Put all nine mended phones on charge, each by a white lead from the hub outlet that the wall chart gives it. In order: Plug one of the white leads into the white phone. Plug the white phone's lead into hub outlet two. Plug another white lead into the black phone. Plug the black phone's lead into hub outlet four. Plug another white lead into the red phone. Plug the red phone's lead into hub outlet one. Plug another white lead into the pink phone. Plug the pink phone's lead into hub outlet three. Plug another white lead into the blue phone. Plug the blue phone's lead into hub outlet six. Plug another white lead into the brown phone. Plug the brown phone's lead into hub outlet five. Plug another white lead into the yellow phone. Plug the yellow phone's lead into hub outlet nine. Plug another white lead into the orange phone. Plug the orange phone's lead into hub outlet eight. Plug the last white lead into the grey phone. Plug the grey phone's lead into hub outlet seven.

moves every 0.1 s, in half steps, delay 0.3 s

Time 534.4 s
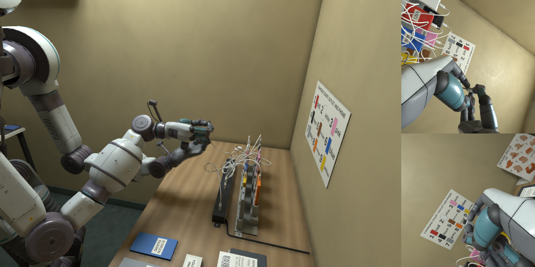C526 R512586449589500545545500411002t525542634i527573635m509556579e392644371 L502597453530414459408485465013t521465653i523418655m509446593e354653490

L529496502502498502500t501492498i501508498m500500498e523496491
L534492495t500499500i500501500m499500500e526494484
L527484488t500498500i500503500e524494482
L516478484t501493499i501508498m500500498
L506482487t500500501i500499500m500500501
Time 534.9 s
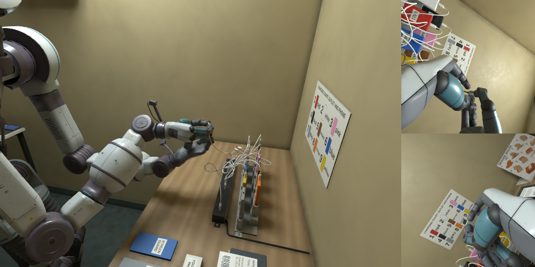C526 R512586450589500545545500411002t525542634i527573635m509556579e392644371 L508596453531414459408485464005t522460652i524424654m509446591e359652489

Rt500509496i502491496 L501488496
L500494500t499505501
Lt500504501
Lt500504501
Lt500505501
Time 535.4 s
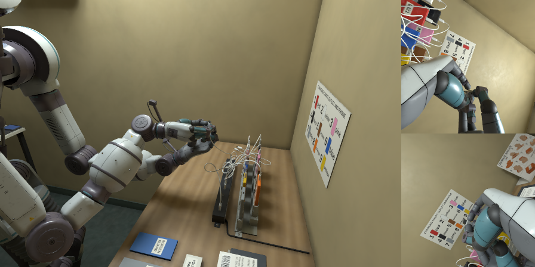C526 R511586449589500545545500411002t524542634i527573636m509556579e392644371 L510593451531414459408484464004t521459653i524423654m508446593e362652486

hold
L500500498t500500501i500501500
L499502496498498502500t500496500i500504500
L501504494496496503500t500495500e494502485
L501504496t500495500i500504501e497502492
Lt500496500i500504500
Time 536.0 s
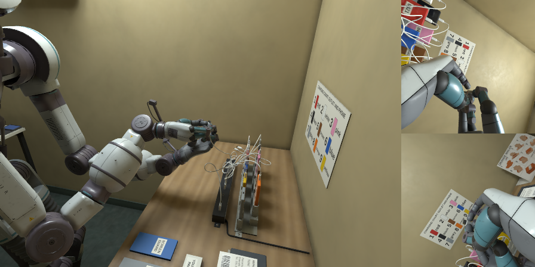C526 R512586449589500545545500411002t524542634i527573636m509557579e392644371 L510593451531414459408484464003t521459653i524424655m508446593e361652485

L500500500t500495500i501505500
Lt500500499i501506500
Lt500497499i500504499
Lt501491497i501508497m500500498
L500500500t501487497i502511496m500501496
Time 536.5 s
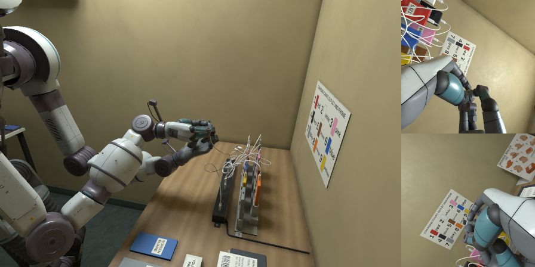C526 R512586449589500545545500411002t523542633i527573636m509556579e392644371 L510593450532414460409483463000t521454654i524429656m508446593e361652484

hold
Lt501489497m500500496
Lm501500496
Rt502506497i501493496 Lt502488496i502513496m501500496
Rt500502499i500498499 Lt502486495i502514495m500500496
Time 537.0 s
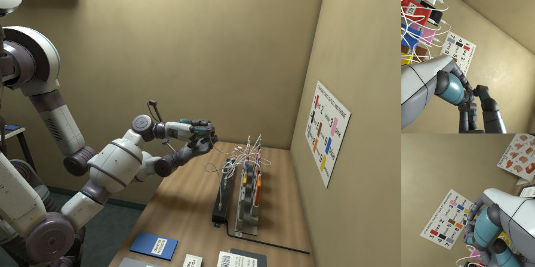C526 R512586449589500545545500411002t523542633i527573636m509556579e392644371 L510593450532414460409483463000t521453653i525430655m508446589e361652484

Rt500499500i500501500 Li502515495m500500496
Lt502485495m500500496
Rt500499500i500501500 Lm500500496
Rt500499500i500501500 Lm500499497
Rt500496500i500503500
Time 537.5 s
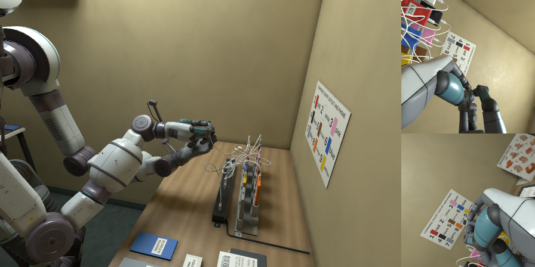C526 R512586449589500545545500411003t523541634i527574636m509556579e392644371 L510593450532414460409483463000t521452653i524430655m509446582e361652484

Rt500495500i499505500m500499504
Rt501497500i499504499m500498508
Rm500498509
Rm500499508
R498500498m500500503
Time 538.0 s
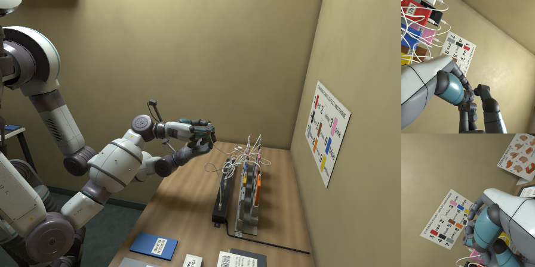C526 R512586449589500545545500411009t523537633i527578636m509555583e392644371 L510593450532414460409483463000t521452653i524430656m509445579e361652484

R493498497m499500504
R489494492t500501500m499501505
R480492485m500501504e492500485 L500500500502500502500
R469488470m500500501e484502470 L500504500506500501500
R459486453e475504455 L498510502514500502500
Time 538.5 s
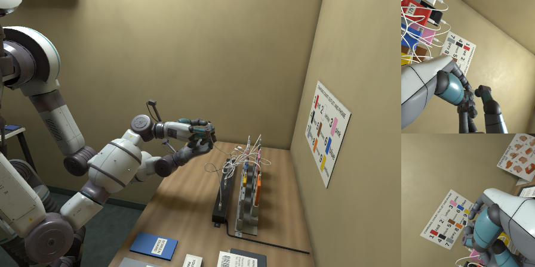C526 R510585448589500545545500411009t524537633i526579635m508554592e391644370 L510593450532414460409483463000t521452653i524430656m509445579e361652484

R451488430496498501500e463502429 L499520504527500502500
R447490415492496499500 L499526506537502505500
R455492410485488496500e443488383 L495526507545502506500
R462500408477482495500e442468355 L492530503549502505500
R468504402467476493500e431448332 L490530501551502505500
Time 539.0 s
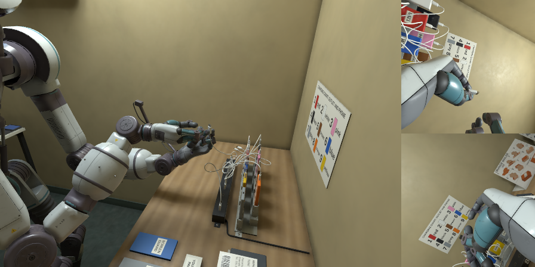C526 R499582433589502546546498411008t524538633i526579635m508554593e383645354 L510597450534424445409488460000t521452653i524430656m509445579e361652496

R473510395456468490500e412430323 L488526498555502504500
R475518395450462491500e400410325 L485528496557502506500
R475518395450460491500e401390336 L486522498557502506500
R475522395450460493500e406376354 L486520498555502506500
R477534394449458493500e415370375 L487524494557502506500
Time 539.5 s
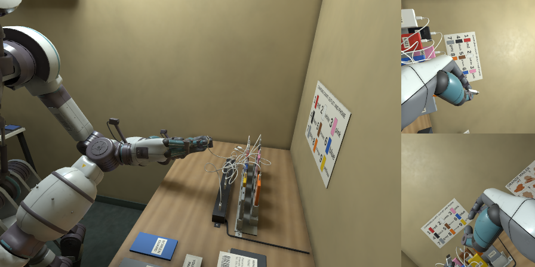C526 R489585407575516564565466432008t524538633i526579635m508554593e362629310 L507607449536461415409503459000t521452653i524430656m509445579e361646525

R477538396450458493500e432362393 L487522492557502506500
R479540400455460494500 L489520494553502506500
R480548406455460494500 L489520494553504506500
R483560410453458497500 L488522490557504506500
R483570413453456497500 L488522490557502506500
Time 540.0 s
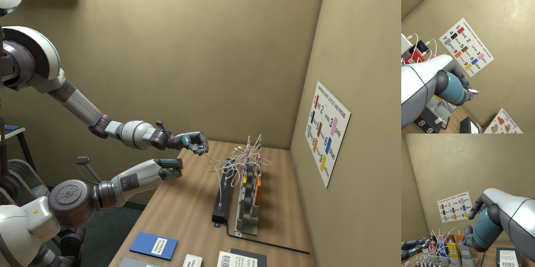C526 R481595381550545574578440483008t524538633i526579635m508554593e343592277 L503615446537511408408518466000t521452653i524430656m509445579e368631552

R485578421453456497500 L490522489558502508500e573406554
R488584431455456498500 L492524489560504507500e578406539
R492576443462460500500 L496522488560504507500e580418519
R494564456470468500500e546464495 L500526488558502508500e579432499
R496548472478478499500 L502526488558502508500
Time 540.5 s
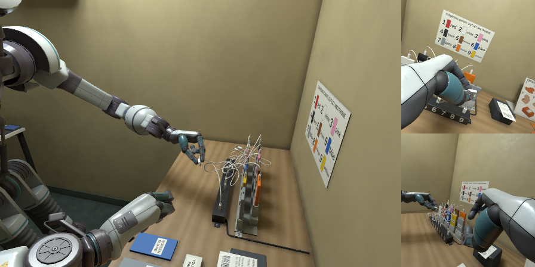C526 R475616360525574563570441541008t524538633i526579635m508554593e347564266 L500624444533558426406527479000t521452653i524430656m509445579e385608567

R498526484486486500500 L504524487560504507500
L504528485560502507500
L508530483558502508500e579466446
L512536482558502508500e580468436
L516538482560502507500e578474424
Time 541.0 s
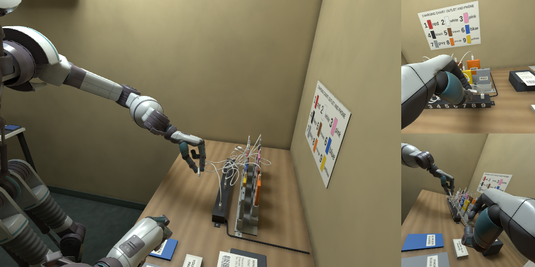C526 R474627352514584553560450563008t524538633i526579635m508554593e355559266 L501633443528590467404528496000t521452653i524430656m509445579e405595562

L517544479560500507500e572482413
L521546479555500506500e567484407
L527546478551502505500
L533544479543502506500
L542540480535500503500
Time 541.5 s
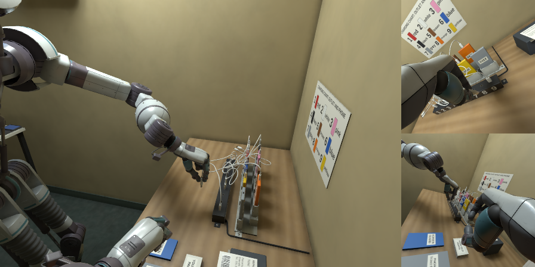C526 R474627352514584553560450563008t524538633i526579635m508554593e355558266 L505645441521596518402519511000t521452653i524430656m509445579e424588541

R500500500 L548536481525500502500
L550528483514500502500e522496442
L548518485506500499500e516494455
L541512488502502498500e510498468
L529510490e505500479
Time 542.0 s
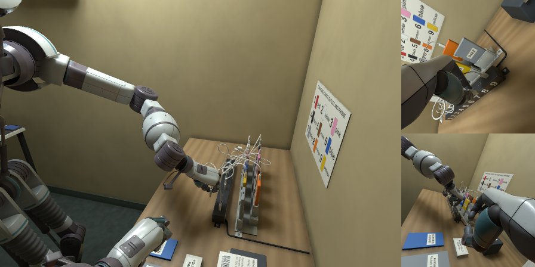C526 R474627352514584553560450563008t524538633i526579635m508554593e355559266 L516655437517587546402511516000t521452653i524430656m509445579e434587520

L517508493
L510502497
L504502499500500500500
hold
hold
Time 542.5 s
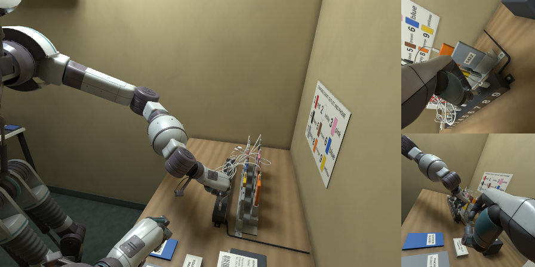C526 R474627352514584553560450563008t524538633i526579635m508554593e355559266 L523657435518587547402512517000t521452653i524430656m509445579e436587515

hold
hold
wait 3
L501504506493496497500
L501506510485490496500
L502508512483488496500
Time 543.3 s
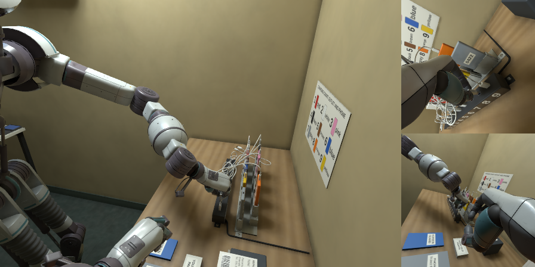C526 R474627352514584553560450563008t524538633i526579635m508554593e355559266 L524657435518587547402511517000t521452653i524430656m509445579e436587515

L503506510483490496500
L503508510486494498500
L505506509490498499500
L505504507
L503506506
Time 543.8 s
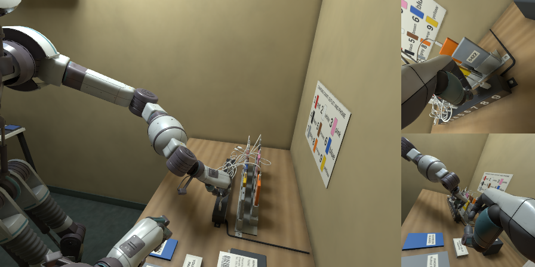C526 R474627352514584553560450563008t524538633i526579635m508554593e355559266 L524659437517591537402516507000t521452653i524430656m509445579e433591519

L503506504
L502504502502500500500
L499504496512500498500
L499506490521500495500
L496508486525500492500e516494459
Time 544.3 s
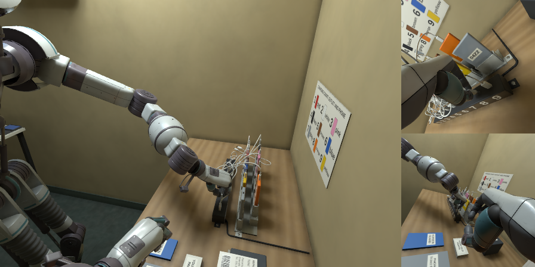C526 R474627352514584553560450563008t524538633i526579635m508554593e355559266 L525660439517592534402516506000t521452653i524430656m509445579e432591520

L494508487525500490500
L497506492515500494500
hold
L500504502502500500500
hold
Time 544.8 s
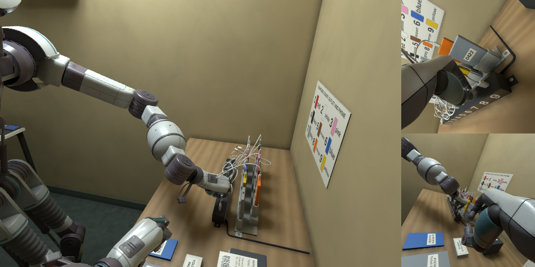C526 R474627352514584553560450563008t524538633i526579635m508554593e355559266 L524661437523583550403521510000t520452653i524429656m509445579e435590511

Lt503485495i503517494m500499499
L498506500500500502500t503484495
L498508500501498504500i503518493
L498508498
L498510498500498500500
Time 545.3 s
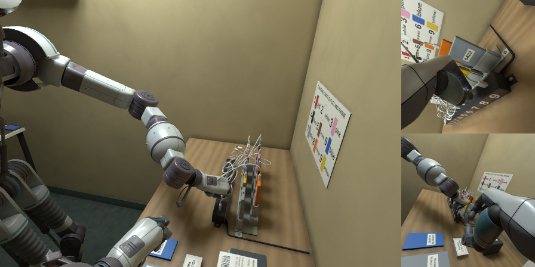C526 R474627352514584553560450563008t524538633i526579635m508554593e355559266 L525661437523583551403521510000t520452653i524430656m509445579e435590511

L498510500500498498500
L498512502
L498510502500498500500
hold
hold
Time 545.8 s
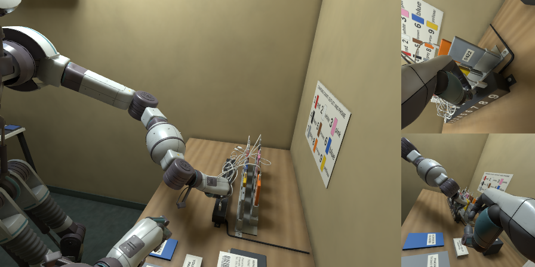C526 R474627352514584553560450563008t524538633i526579635m508554593e355559266 L524661436522583552403521508000t520451653i524429656m509444578e435591510

hold
hold
hold
hold
hold
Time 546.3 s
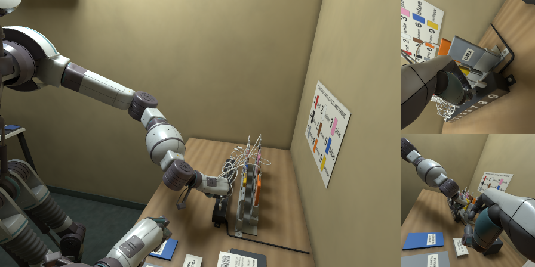C526 R474627352514584553560450563008t524538633i526579635m508554593e355559266 L524662436522582552403522507000t520451653i524429656m509444578e435591509

L500512500498498498500t504482493i504521492
L500516500497496494500t504479492i504524491
L500518500499496494500t504479492i504524490
L500518502499496494500t505479492i505525490
L498520500
L498520500500498500500
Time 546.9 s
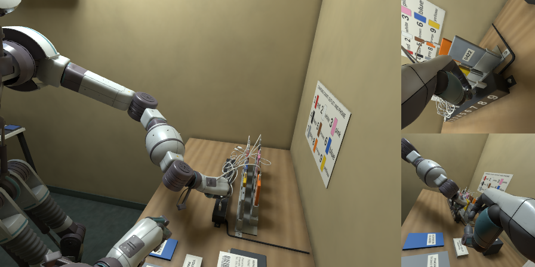C526 R473627352514584553560450563008t524538633i526579635m508554593e355559266 L524662436524582552403525505000t518450652i524429656m509444578e434593509

L501516504
L501516508
L501514508i492522491
hold
L499512508
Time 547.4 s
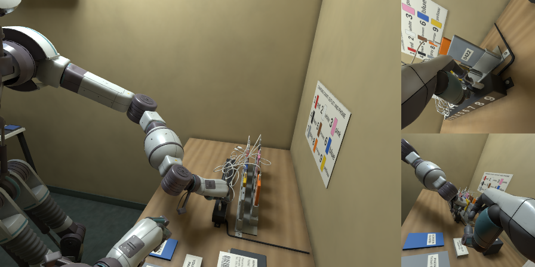C526 R474627352514584553560450563008t524538633i526579635m508554593e355559266 L524664436525582552404528503000t516444650i537431656m509444578e434594507

Li500525489
hold
hold
hold
hold
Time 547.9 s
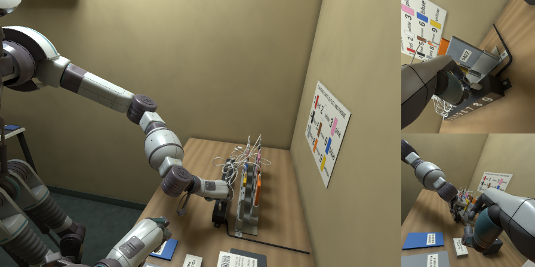C526 R474627352514584553560450563008t524538633i526579635m508554593e355559266 L524664435525582551404528503000t510446650i525430656m509444578e434594507

hold
hold
hold
hold
hold
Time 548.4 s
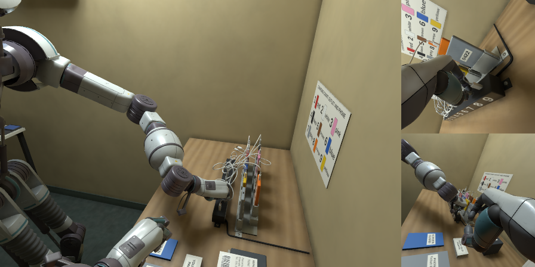C526 R474627352514584553560450563008t524538633i526579635m508554593e355559266 L524664435525582551404528503000t510447650i525431655m509444578e434594507

hold
hold
L497506507500500502500t513484496i502521492
L496502503500500500500t513488498i502517494
L498502502t513491498i502514495
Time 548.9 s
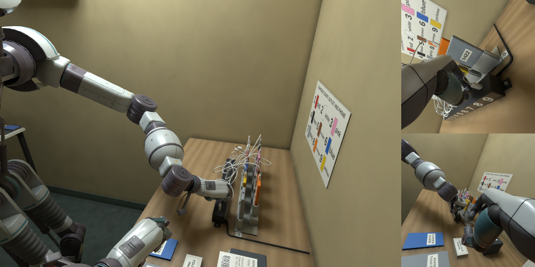C526 R474627352514584553560450563008t524538633i526579635m508554593e355559266 L524664435525582551404528503000t510447650i525431655m509444578e434594507

Lt513492499i502512496
Lt512493499i502511497
Lt510493499i501509497
L498504502t509493499
Lt508493499i501508498m500500501
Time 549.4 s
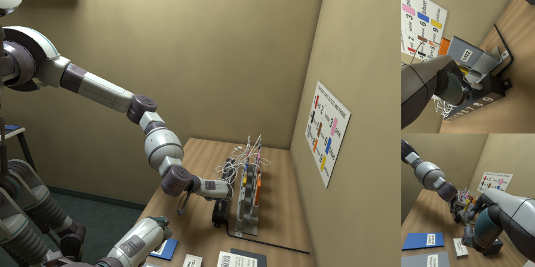C526 R474627352514584553560450563008t524538633i526579635m508554593e355559266 L524664435526582551404528503000t513451652i525431655m509444578e434594507

hold
Lt507493499i501507498m500500502
Li500508497
Lm500501502
Lt506495498i501505498m500501503
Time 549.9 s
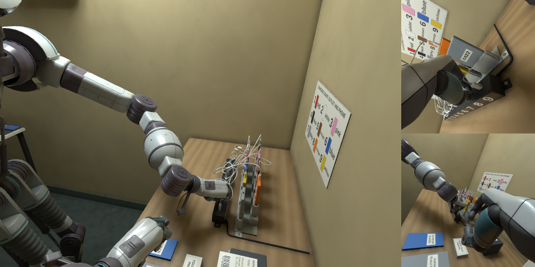C526 R474627352514584553560450563008t524538633i526579635m508554593e355559266 L524664435526582551404528503000t516452653i525431656m509444579e434594507

Lt505501499i500499499m500501506
Lt505507500i499493500m500501509
Lt504508500i499492500m500501509
Lt502508500i499493500m500500506
Lt502508501
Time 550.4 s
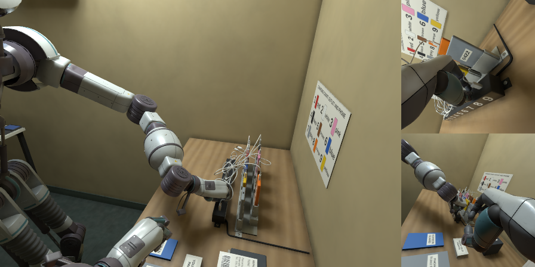C526 R474627352514584553560450563008t524538633i526579635m508554593e355559266 L524664435525582551404528503000t520455653i524428655m509446587e434595507

Lt502507501i500499500
Lt502507501
Lt503506501
Lt503506502
L498500500498502502500
L500496500499504504500t503506502
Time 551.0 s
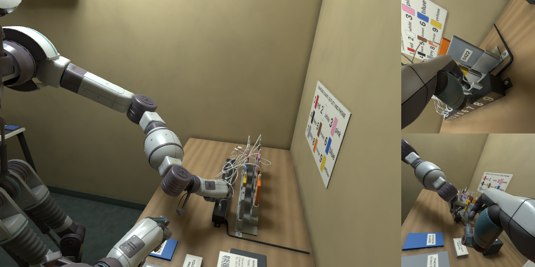C526 R474627352514584553560450563008t524538633i526579635m508554593e355559266 L524664435525582551404528503006t520461652i524422655m509446593e434594507

L502492502497506507500
L502484502497508508500e507480519
L503478504497508510500t500498500
L503478504496508511500t499496499
L501484504496506511500t498496499
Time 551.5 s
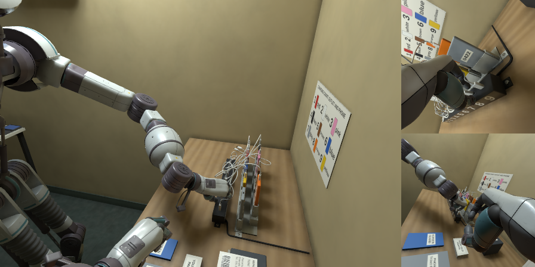C526 R474627352514584553560450563008t524538633i526579635m508554593e355559266 L524662435524584549403523507012t523466654i524422655m509446593e434592510

L502486502497506508500
L502492500
Lt500499500
hold
hold
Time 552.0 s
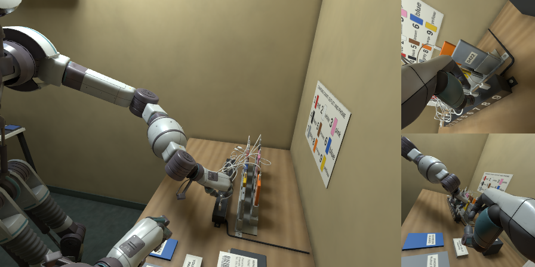C526 R474627352514584553560450563008t524538633i526579635m508554593e355559266 L525658436520587546402516512008t521463653i524422655m509446593e435588514

L499502504500500502500t500499500i500501500
L497504508t500496500i500504500
Lt500495500i501505500
Lt500495500i501505500
Lt500495500i501505500
L500500500502500500500t500495500i500505500
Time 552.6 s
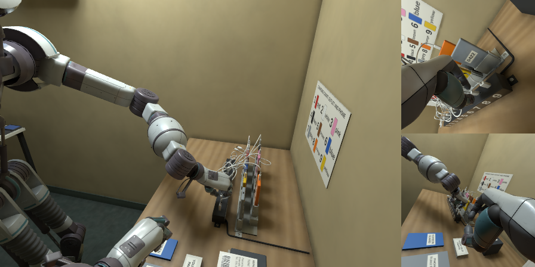C526 R474627352514584553560450563008t524538633i526579635m508554593e355559266 L524658437519587546402515512003t522459653i524425655m509446593e435589515

Lt499495500i500505500
Lt500495500i501506500
Lt500499499i500502499
Lt501494498i501507498m500500499
Lt500492497i501509497m500500497
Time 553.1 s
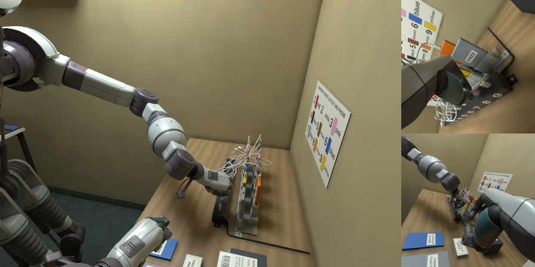C526 R474627352514584553560450563008t524538633i526579635m508554593e355559266 L524658437519586547402515513000t521453654i524431656m509446593e435588515

Lm500501496
Lm500500496
Lm500500496
L501502496
L501502494m500500497
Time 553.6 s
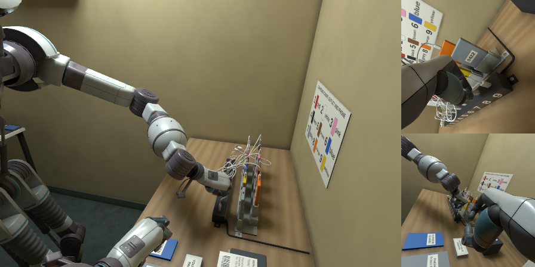C526 R474627352514584553560450563008t524538633i526579635m508554593e355559266 L524658437519586547402515513000t521452653i525433655m509446589e435589515

L501504494m500499497
L499506496
L498510498498498498500
L498512502497498496500m500500501
L498512502
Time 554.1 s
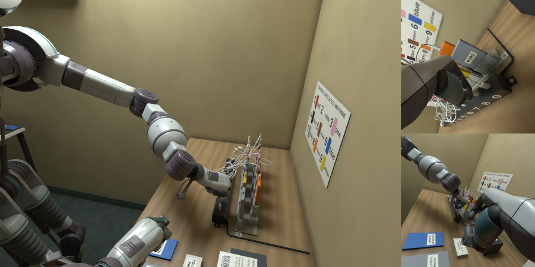C526 R474627352514584553560450563008t524538633i526579635m508554593e355559266 L524658436519586547402515513000t521452653i525433655m509445584e435589514

Lm500500502
Lt502493499
hold
Lm500500501
L501512504500500500500
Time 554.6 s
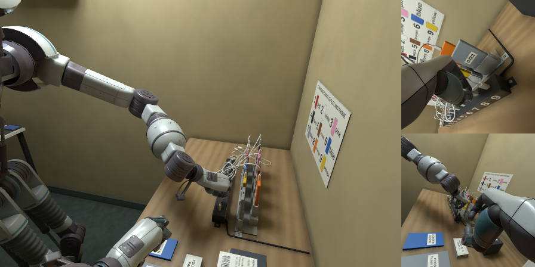C526 R473627352514584553560450563008t524538633i526579635m508554593e355559266 L524658435521586546402518511000t520451653i524432656m509445585e435590514

L501512506499498492500
L501514506498494488500
L501516506499494490500
L501516504499496492500
L501518504499496496500e497504496
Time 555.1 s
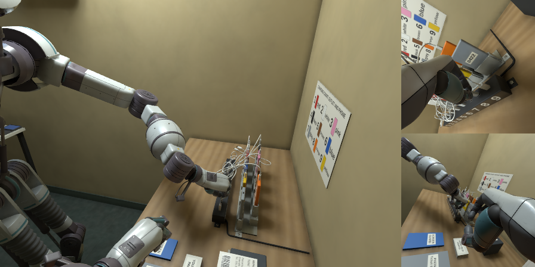C526 R473627352514584553560450563008t524538633i526579635m508554593e355559266 L524659436524586546403523509000t519450653i524432656m509445586e434591514

L503520506500496498500
L503516504500496498500
L500514502
L501514504500498498500
L501516506
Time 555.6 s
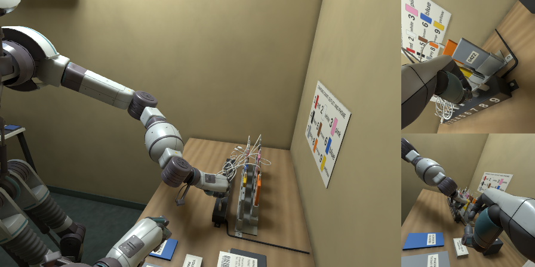C526 R473627352514584553560450563008t524538633i526579635m508554593e355559266 L524660436527585546404527505000t519450653i524431656m509445586e434592513

hold
hold
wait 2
L503516506500496498500
L503518506499492496500
L501520506
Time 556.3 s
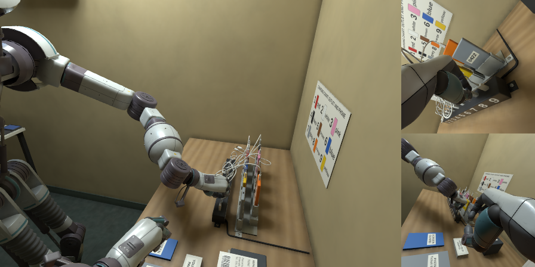C526 R473627352514584553560450563008t524538633i526579635m508554593e355559266 L524660436528584546404529505000t519450653i524431656m509445586e433593512

L501522506500496500500
hold
hold
hold
hold
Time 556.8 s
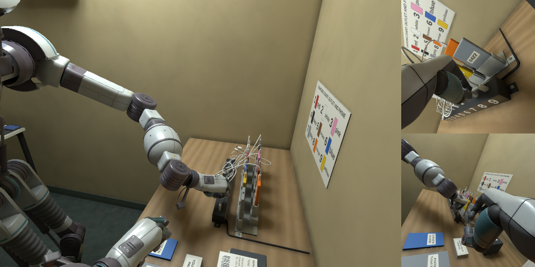C526 R473627352514584553560450563008t524538633i526579635m508554593e355559266 L524660435528584546405531501000t518449653i524431656m509445586e433594511

hold
L503514508501506510500t504497499i502508498m500501501
L505510505503512518500t503504500i500501499m500501503
L505506505503514520500t503512500i499493499m500500506
R504500501 L502504502503512520500t503514501i498487500
R511492506502504498500 L499498496502508512500t502512501i499490499
R522480513505510493500 L499490490501502504500t500505500e507486495
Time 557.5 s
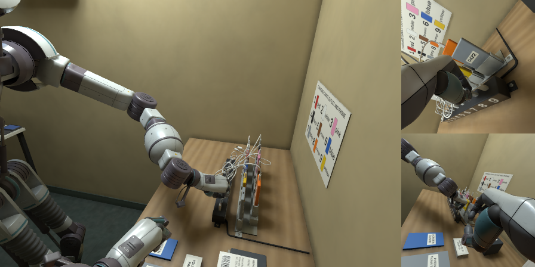C526 R474627352514584553560450563008t524538633i526579635m508554593e355559266 L524660436524585546403524506000t519451653i524430656m509446588e434592513

R540466526508516489500 L491490483500500502500i500499499
R558452538512524486500 L485488478
R569442546514530484500 L469488482500504500500i500501500
R574438550514534486500 L452488491502506500500
R561448546510528488500 L451490499502506500500
